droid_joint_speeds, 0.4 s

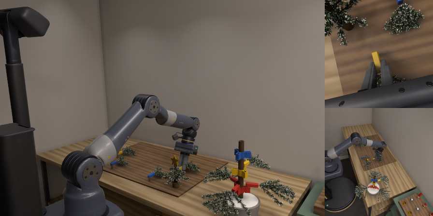R joints 4 66 44 -2 94 -4, 596 -47 46, -40 0 -92, 0 100 0, 11. Torso joints 507. Base. Camera -466 -814 590, 76 63 -18, 63 -77 -4

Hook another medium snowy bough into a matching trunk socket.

[0.08, -0.15, 0.05, -0.16, 0.02, -0.39, 1.00, 0.000, 0.000, 0.000, 0.000]
